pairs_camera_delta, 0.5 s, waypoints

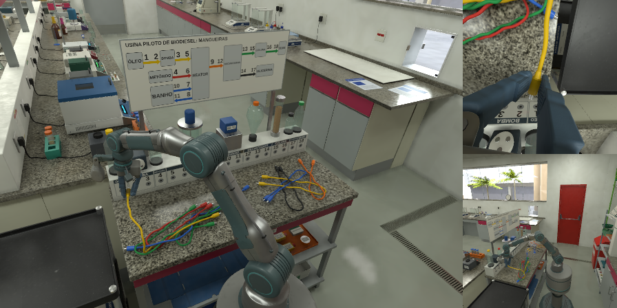R -420 157 1175, -13 83 54, -97 2 -26, 16. Base. Camera 962, 4 -83 -55

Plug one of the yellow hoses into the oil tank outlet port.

position x=-55 y=+32 z=+114 rotation rx=+3.7 ry=-7.7 rz=-9.9 grip=-16
